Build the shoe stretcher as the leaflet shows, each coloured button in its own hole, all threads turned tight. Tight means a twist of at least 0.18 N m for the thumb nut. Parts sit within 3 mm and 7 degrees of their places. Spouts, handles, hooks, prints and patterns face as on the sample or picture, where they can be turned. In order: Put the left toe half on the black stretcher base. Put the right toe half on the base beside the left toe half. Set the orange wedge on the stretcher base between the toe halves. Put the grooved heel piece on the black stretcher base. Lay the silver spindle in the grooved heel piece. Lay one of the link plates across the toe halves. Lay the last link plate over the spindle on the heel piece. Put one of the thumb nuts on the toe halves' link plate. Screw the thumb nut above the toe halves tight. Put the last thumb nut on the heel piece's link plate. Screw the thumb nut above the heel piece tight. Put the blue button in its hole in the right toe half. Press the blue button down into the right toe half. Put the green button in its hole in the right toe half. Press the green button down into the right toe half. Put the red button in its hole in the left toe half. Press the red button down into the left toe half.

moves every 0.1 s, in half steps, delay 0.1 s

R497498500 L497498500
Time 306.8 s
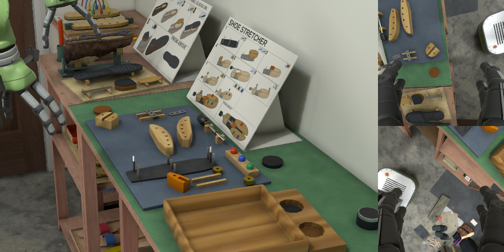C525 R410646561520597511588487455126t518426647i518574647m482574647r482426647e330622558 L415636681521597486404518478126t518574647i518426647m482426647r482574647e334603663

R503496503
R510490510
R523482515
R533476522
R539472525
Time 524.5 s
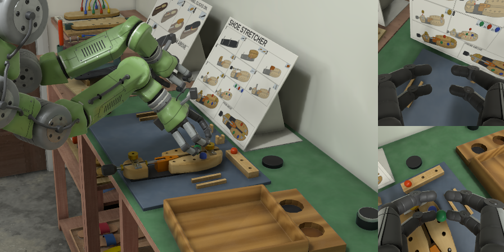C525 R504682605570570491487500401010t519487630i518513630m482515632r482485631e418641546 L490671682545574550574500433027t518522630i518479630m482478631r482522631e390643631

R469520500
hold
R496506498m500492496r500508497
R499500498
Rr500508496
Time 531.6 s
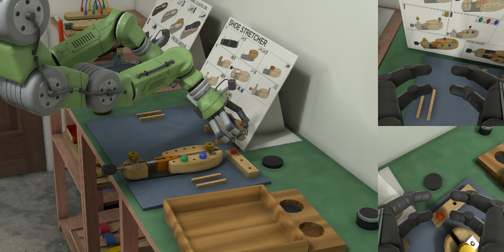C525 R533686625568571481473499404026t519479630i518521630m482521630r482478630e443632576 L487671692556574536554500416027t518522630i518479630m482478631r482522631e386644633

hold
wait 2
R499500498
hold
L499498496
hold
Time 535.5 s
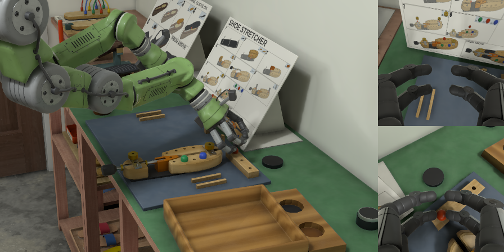C525 R533689625568571481474500404011t518486631i518513631m482513632r482487632e443633576 L487671691556574536554500416027t518522630i518479630m482478631r482522631e386644633

R448438493500496500500m500500499r500500499
R420454490500492500500m500501499
R396474487500490500500
R389492487500490500500
R399512487499490498500
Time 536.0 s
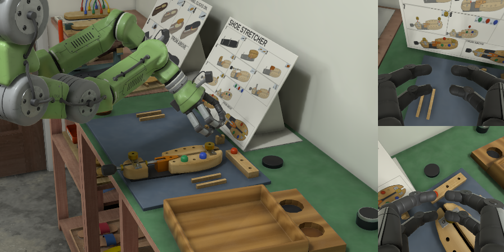C525 R512678623569571487481501402011t518486631i518513631m482513630r482487631e429637565 L486670691556574536554500416027t518522630i518479630m482478631r482522631e386644633

R421526489497492500500
R452532492
R477530498500498500500
R492520499
hold
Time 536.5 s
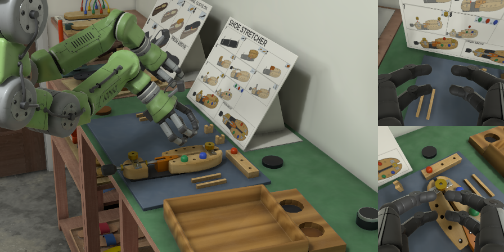C525 R500685622570570490485500401011t518486631i518513631m482513630r482487631e423640559 L487671691556574536554500416027t518522630i518479630m482478631r482522631e386644633

hold
hold
hold
R499486498t500497500i500503500m500503500r500497500
R502470499t500492500i500508500m500508500r500491500
R510456500500502500500i500508500r500492500
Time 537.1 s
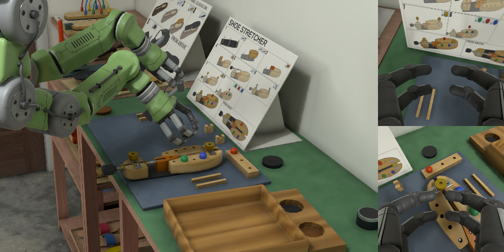C525 R501682622570570490485500401016t518483631i518516631m482516630r482484631e423639559 L487671691556574536554500416027t518522630i518479630m482478631r482522631e386644633

R523454499
R552478504500506500500
R582514505500510500500
R597532508500510500500
R597534508500510500500
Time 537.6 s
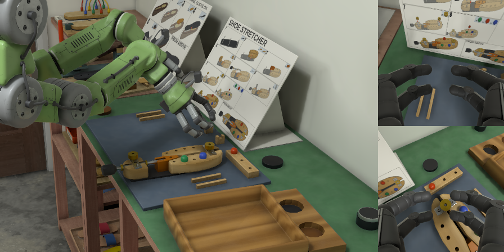C525 R517680623569571485479500402027t518478631i518522631m482521631r482479631e432636568 L487670691556574536554500416027t518522630i518479630m482478631r482522631e386644633

R585528506502508499500
R568522504502506499500
R545516502502504499500
R527510501
R513504500
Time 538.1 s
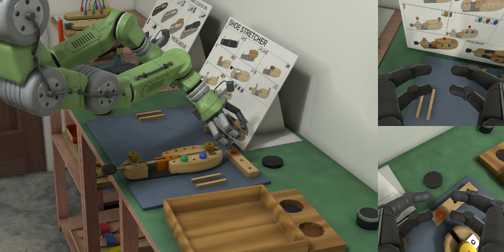C525 R533686625568571481473500404027t518478631i518522631m482521631r482479631e442633575 L487671691556574536554500416027t518522630i518479630m482478631r482522631e386644633

R504500499
hold
R497498497501502502500
R499498498
R499498498500500500500
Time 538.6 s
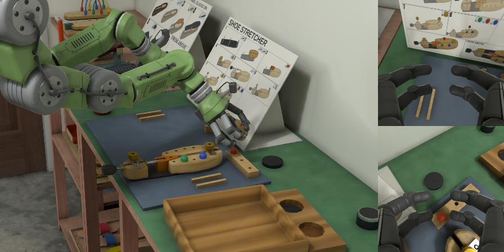C525 R534686625568571481473500404027t518478631i518522631m482521631r482479631e444632576 L487671691556574536554500416027t518522630i518479630m482478631r482522631e386644633

R499502498
R499510498
R499520498
R497530497
R497532497
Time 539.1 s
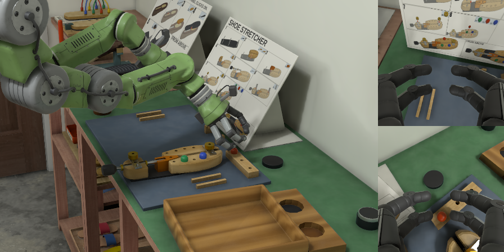C525 R534691625568571481473500404027t518478631i518522631m482521631r482479631e444633577 L487671691556574536554500416027t518522630i518479630m482478631r482522631e386644633

R499526498
R499520498
hold
R497504497
hold
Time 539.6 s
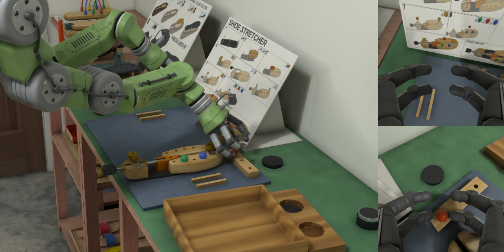C525 R534695625568571481473500404027t518478631i518522631m482521630r482479630e444634577 L487670691556574536554500416027t518522630i518479630m482478631r482522631e386644633

hold
Rt500507500i500495500m500495500r500505500
hold
Ri500495500
Rt500503500i500495500m500496501r500504501
Rt500499499i500497498m500498499r500503499
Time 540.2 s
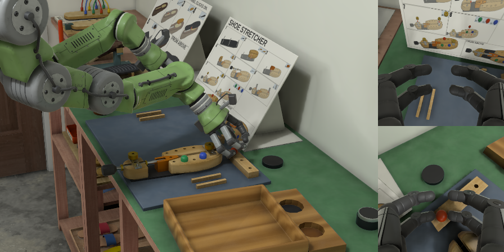C525 R534695625568571481473500404016t518485631i518517631m482517630r482483630e444634577 L487671691556574536554500416027t518522630i518479630m482478631r482522631e386644633

Rt500505496i500488493m500488494r500512494
Rt500512490i500479485m500478485r500522485
Rt500517488i500475481m500472480r500527480
Rt500511493i500484489m500474482r500525482
Rt500505498i500491495m500479487r500521487
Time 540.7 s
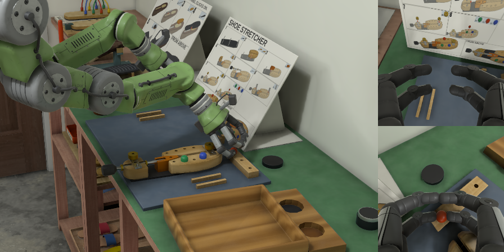C525 R534695625568571481473500404000t518493624i518504624m482515629r482485629e444634577 L487671691556574536554500416027t518522630i518479630m482478631r482522631e386644633

Rt500501501i500495498m500484491r500516491
Rt500493506i500510506m500498502r500501502
Ri500510506r500502503
Rm500498503
hold
Ri500501501m500496501
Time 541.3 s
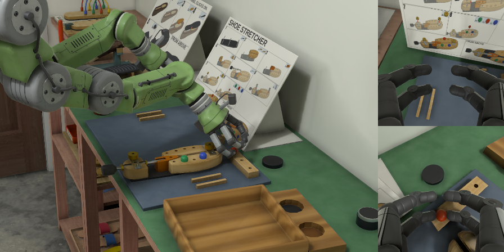C525 R534694625568571481473500404011t518486630i518513630m482516631r482485631e444634577 L486670691556574536554500416027t518522630i518479630m482478631r482522631e386644633

Rm500496500r500503500
Rt500501500
Rt500501500m500495499r500504499
hold
Rr500505499
hold
Rm500494498r500505498
hold
Rm500493498r500506498
Rr500506498
Rm500493497
Rr500507497
Rm500492497
hold
Rm500492497
hold
Rm500491496r500508497
hold
hold
Rr500508496
Rm500490496r500509496
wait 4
Rm500489495r500510496
hold
hold
hold
Rr500510495
Rm500488495r500511495
hold
hold
hold
Rm500488494
Rr500512495
Rm500487494
hold
hold
hold
R499502496r500513494
R499500496
R499496496
R497492497m500486494
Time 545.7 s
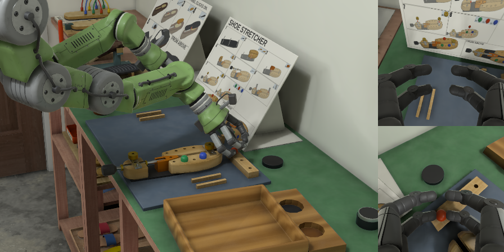C525 R534695625568571481473500404011t518487631i518514631m482515631r482485631e444634577 L487671691556574536554500416027t518522630i518479630m482478631r482522631e386644633

R499488498m500486493
R499484498
R497482497
R497484497r500514493
R499490498
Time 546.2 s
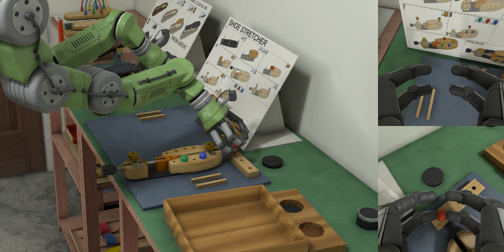C525 R534691625568571481473500404011t518487631i518514631m482515631r482485631e444634577 L487670691556574536554500416027t518522630i518479630m482478631r482522631e386644633

Rm500486492
hold
Rr500515493
R499494498
R497480497
R495464497m500485491r500515492
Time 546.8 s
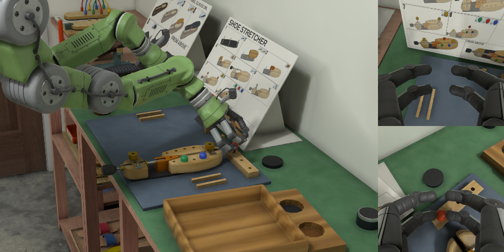C525 R534690625568571481473500404011t518487631i518514631m482515631r482485631e444633577 L487671691556574536554500416027t518522630i518479630m482478631r482522631e386644633

R481448495500498500500
R464440493500496500500
R437450492500494500500r500515491
R414470490500492500500
R402488487500490500500r500516491
